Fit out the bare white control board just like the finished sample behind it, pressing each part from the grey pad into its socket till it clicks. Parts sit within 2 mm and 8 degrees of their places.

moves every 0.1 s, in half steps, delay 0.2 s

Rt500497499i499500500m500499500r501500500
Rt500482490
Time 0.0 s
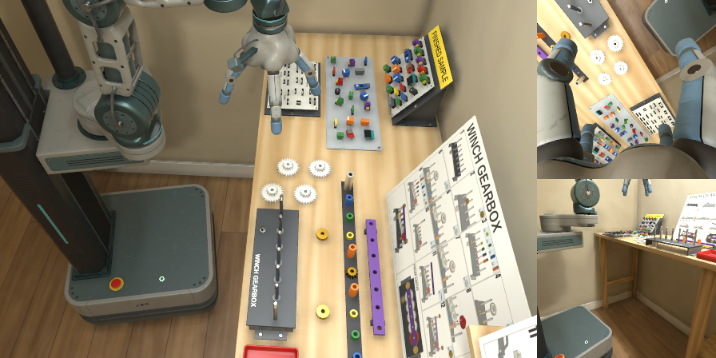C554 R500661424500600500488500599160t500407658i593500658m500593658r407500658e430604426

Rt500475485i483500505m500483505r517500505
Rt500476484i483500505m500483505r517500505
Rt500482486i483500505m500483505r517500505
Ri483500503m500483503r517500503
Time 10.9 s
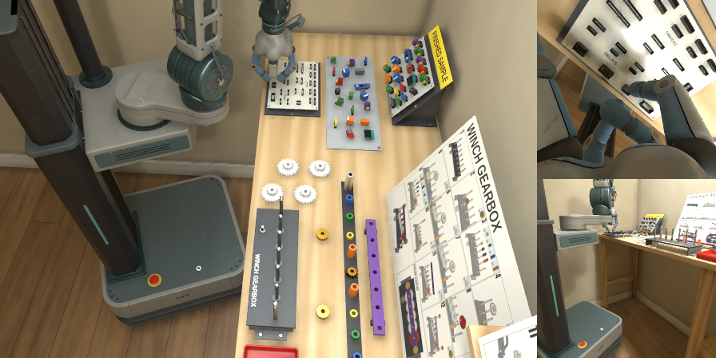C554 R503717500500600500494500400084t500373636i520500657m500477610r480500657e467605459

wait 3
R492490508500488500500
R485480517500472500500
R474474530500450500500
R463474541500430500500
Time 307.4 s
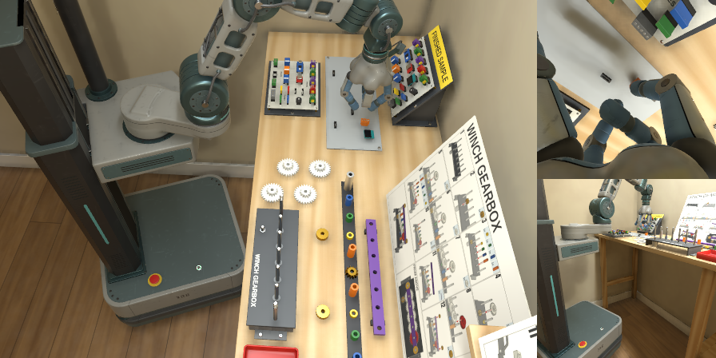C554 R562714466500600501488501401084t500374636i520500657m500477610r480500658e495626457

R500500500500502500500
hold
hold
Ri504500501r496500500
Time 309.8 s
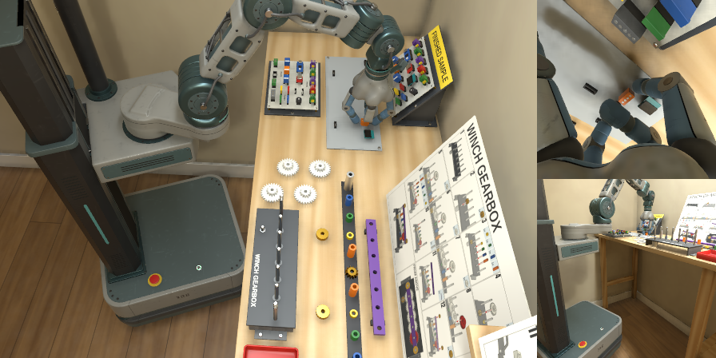C554 R564723464500600500486500401084t500374636i524500658m500477610r476500658e498628457

Ri485500493r515500493
Ri485500492r515500492
hold
hold
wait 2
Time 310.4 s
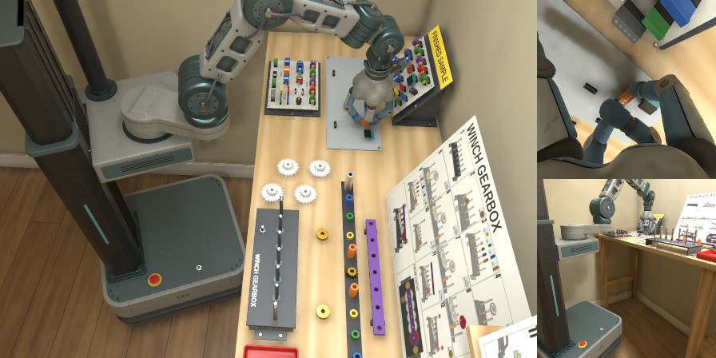C554 R564723464500600500486500401084t500374636i518500656m500477610r482500656e498628457

R500488500
R498474501
R498460501
R495456504500498500500
R484462513500488500500
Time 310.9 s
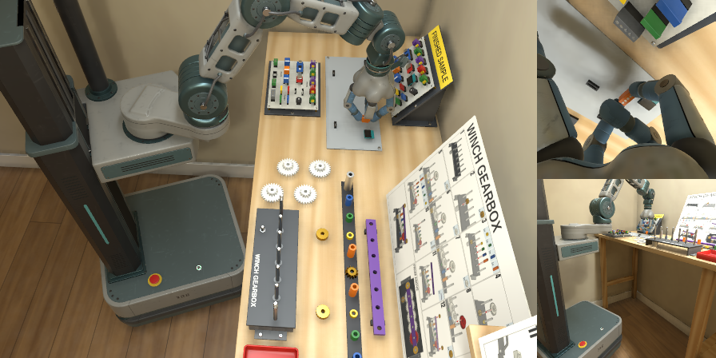C554 R564718465500600500486501401084t500374636i518500656m500477610r482500656e496627457

R469474524498476501500
R458486530498468501500
R456494534500464500500
R454498536500464500500
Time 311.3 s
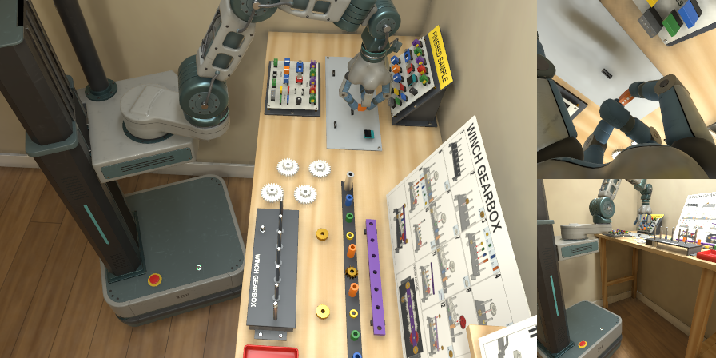C554 R558712469500600500502500400084t500374636i518500656m500477610r482500656e490623458

R453500537501464502500
R453500537501462502500
R454500536500462500500
R453500537500464500500
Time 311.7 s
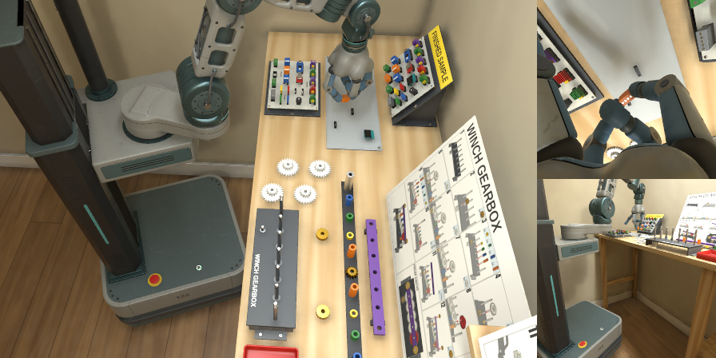C554 R548712477500600500530500404084t500374636i518500656m500477610r482500656e482620459

R451500538501464502500
R453500537501462502500
R454500536501462502500
R453500537498464501500
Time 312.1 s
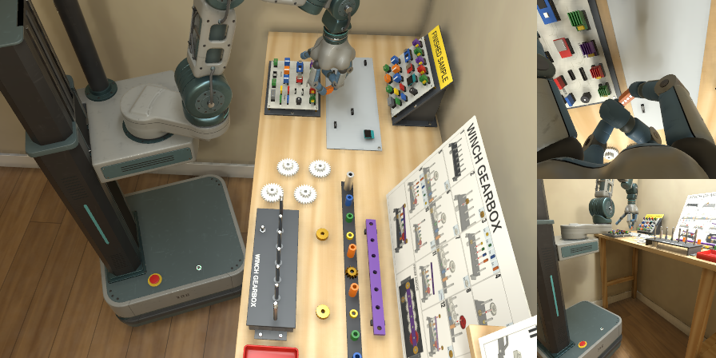C554 R537712485501600500555500417084t500374636i518500656m500477610r482500656e476618459

R453500537498464501500
R453500537501464502500
R452500535501462502500
R453498537500462500500
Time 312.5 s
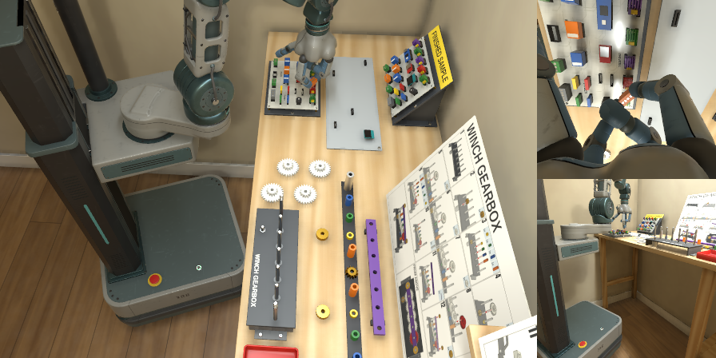C554 R527712493500600500576500435084t500374636i518500656m500477610r482500656e470617459

R453498539500464500500e486500493
R453500537501464502500
R454500534501464502500
R453500537501462502500
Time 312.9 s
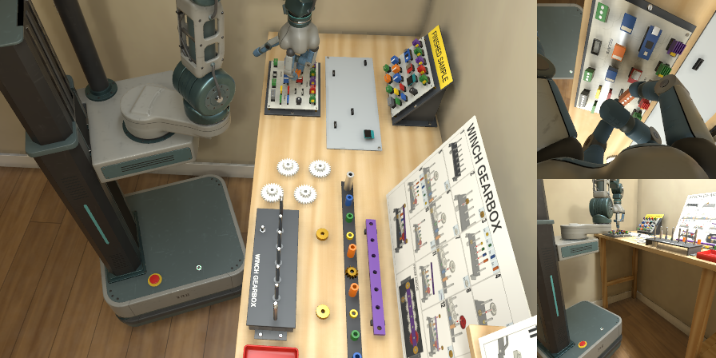C554 R517712501501600500591499459084t500374636i518500656m500477610r482500656e466617458

R453500537501464502500
R457502533500468500500
R464506528500472500500
R479512517500482500500
